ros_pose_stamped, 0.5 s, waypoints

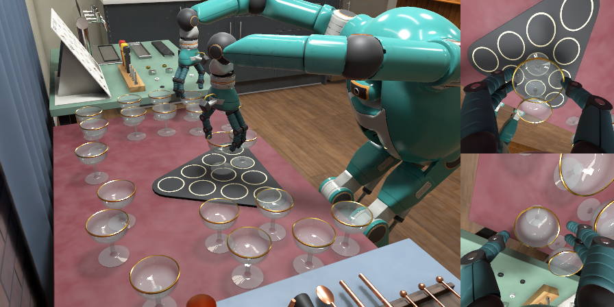R 625 -320 833, 0 1 -100, 81 58 1, 92, tips 0 -55 145, 12 54 147, -12 54 147. L 641 96 841, 0 0 -100, 56 -83 0, 72, tips 0 48 145, 12 -41 147, -12 -42 147. Base. Camera 908 927 1290, -29 -82 -49, -95 32 1
right_pose: {position: {x: 0.6250, y: -0.3202, z: 0.8329}, orientation: {x: -0.457, y: -0.890, z: -0.003, w: 0.000}}
right_gripper: {position: 0.0917}
right_thumb: {thumb_x: 0.0000, thumb_y: -0.0549, thumb_z: 0.1454}
right_index: {index_x: 0.0115, index_y: 0.0541, index_z: 0.1465}
right_middle: {middle_x: -0.0115, middle_y: 0.0537, middle_z: 0.1465}
left_pose: {position: {x: 0.6406, y: 0.0959, z: 0.8406}, orientation: {x: 0.957, y: 0.290, z: -0.001, w: 0.002}}
left_gripper: {position: 0.0717}
left_thumb: {thumb_x: 0.0000, thumb_y: 0.0475, thumb_z: 0.1454}
left_index: {index_x: 0.0115, index_y: -0.0408, index_z: 0.1467}
left_middle: {middle_x: -0.0115, middle_y: -0.0419, middle_z: 0.1465}
base: {forward: 0.0000, left: 0.0000, turn_left: 0.000}

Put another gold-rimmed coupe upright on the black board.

right_pose: {position: {x: 0.6246, y: -0.3204, z: 0.8136}, orientation: {x: -0.457, y: -0.890, z: -0.003, w: 0.000}}
right_gripper: {position: 0.0922}
right_index: {index_x: 0.0115, index_y: 0.0545, index_z: 0.1465}
right_middle: {middle_x: -0.0115, middle_y: 0.0540, middle_z: 0.1465}
left_pose: {position: {x: 0.6366, y: 0.0932, z: 0.8203}, orientation: {x: 0.958, y: 0.286, z: -0.001, w: 0.001}}
left_gripper: {position: 0.0570}
left_thumb: {thumb_x: 0.0000, thumb_y: 0.0389, thumb_z: 0.1449}
left_index: {index_x: 0.0115, index_y: -0.0335, index_z: 0.1460}
left_middle: {middle_x: -0.0115, middle_y: -0.0346, middle_z: 0.1460}
